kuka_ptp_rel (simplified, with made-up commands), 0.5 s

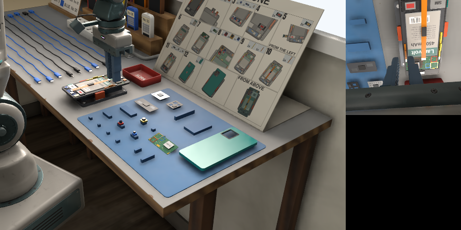R joints 16 1 12 127 -1 52 14, 402 -25 58, 1 -1 -100, 31 95 0, 15. Torso joints 389. Camera -329 -668 509, 73 46 -50, 55 -84 3

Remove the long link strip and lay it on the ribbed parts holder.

PTP_REL {A1 -3.81, A2 -3.49, A3 3.66, A4 4.64, A5 1.22, A6 -1.26, A7 6.67}
